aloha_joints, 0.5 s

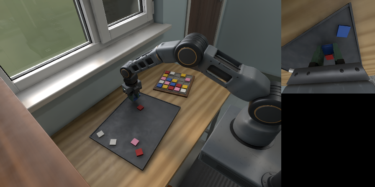R joints -10 57 68 0 55 20, 630 101 52, 0 0 -100, -17 -98 0, 29. Torso joints 479. Base. Camera 106 545 689, 54 -51 -67, -75 -66 -9
[-0.175, 0.996, 1.181, 0.001, 0.967, 0.349, 0.31, 0.479, 0.000, 0.000, 0.000]

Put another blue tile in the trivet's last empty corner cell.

[0.006, 0.799, 1.465, 0.006, 0.879, 0.038, 0.26, 0.479, 0.000, 0.000, -0.001]
